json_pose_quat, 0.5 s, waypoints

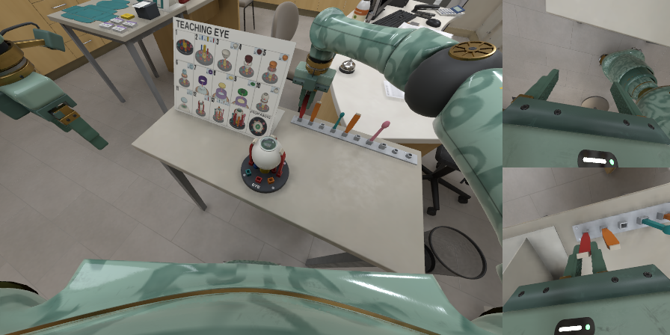R 664 -167 90, 0 0 -100, -42 -91 0, 17. L 383 360 220, -1 0 -100, -42 -91 1, 96. Base. Camera 158 3 478, 52 2 -86, 4 -100 0
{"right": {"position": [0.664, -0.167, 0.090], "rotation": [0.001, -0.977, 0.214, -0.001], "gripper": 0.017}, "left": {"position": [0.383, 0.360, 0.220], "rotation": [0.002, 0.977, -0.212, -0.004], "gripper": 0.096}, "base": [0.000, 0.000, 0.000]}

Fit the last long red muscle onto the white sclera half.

{"right": {"position": [0.659, -0.166, 0.118], "rotation": [0.001, -0.977, 0.214, -0.002], "gripper": 0.000}}
